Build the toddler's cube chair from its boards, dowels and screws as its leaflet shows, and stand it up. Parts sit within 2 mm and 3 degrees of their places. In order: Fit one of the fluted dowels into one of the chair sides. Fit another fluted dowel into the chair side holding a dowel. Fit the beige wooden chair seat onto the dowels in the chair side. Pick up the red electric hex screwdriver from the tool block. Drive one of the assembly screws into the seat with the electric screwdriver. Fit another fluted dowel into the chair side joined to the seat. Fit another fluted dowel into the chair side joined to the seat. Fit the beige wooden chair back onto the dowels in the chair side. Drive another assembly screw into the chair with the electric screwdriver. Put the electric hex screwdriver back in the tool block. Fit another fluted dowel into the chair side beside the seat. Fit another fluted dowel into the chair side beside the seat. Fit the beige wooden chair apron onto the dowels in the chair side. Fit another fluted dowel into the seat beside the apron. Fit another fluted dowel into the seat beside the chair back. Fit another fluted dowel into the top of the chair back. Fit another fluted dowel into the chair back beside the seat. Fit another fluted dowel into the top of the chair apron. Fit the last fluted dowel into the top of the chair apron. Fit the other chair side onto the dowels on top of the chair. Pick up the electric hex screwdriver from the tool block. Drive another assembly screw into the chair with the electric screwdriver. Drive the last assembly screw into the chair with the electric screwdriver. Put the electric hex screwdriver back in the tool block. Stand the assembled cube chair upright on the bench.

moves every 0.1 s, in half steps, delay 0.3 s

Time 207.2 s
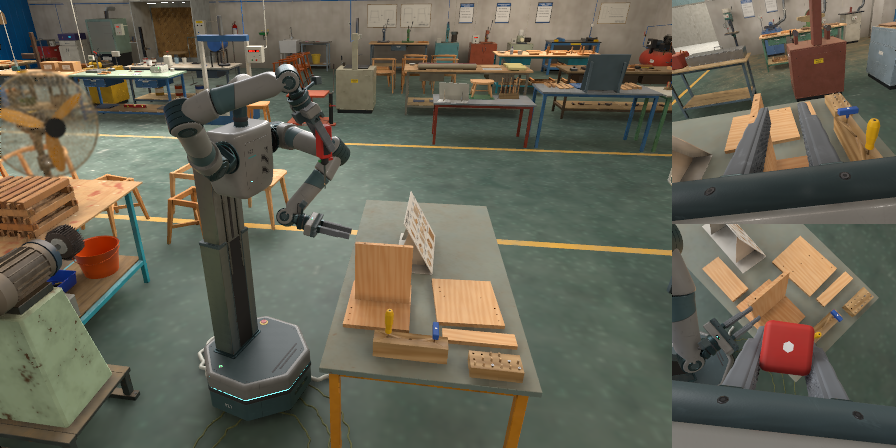C526 R493618621544587524548500412042e383586602 L513718659596518479478500402036e497649714

B537457480
B539454478
B541451477
B544449477
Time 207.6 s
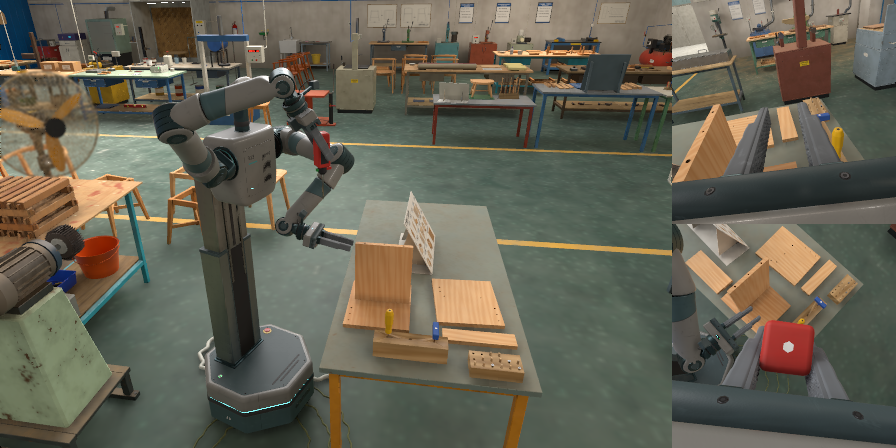C526 R492618596545587522544500410042e381586583 L513718633595518474473500404036e501648689

B545447476
B546446475
B547444474
B549443473
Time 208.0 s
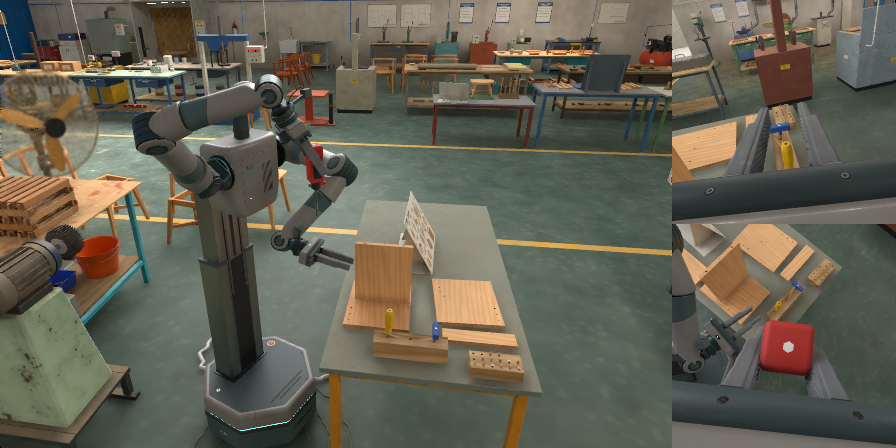C526 R488618562546587519538500407042e377586558 L512718598593518468467500406036e503648655

B549442473
B549442473
B549442473
B549442473
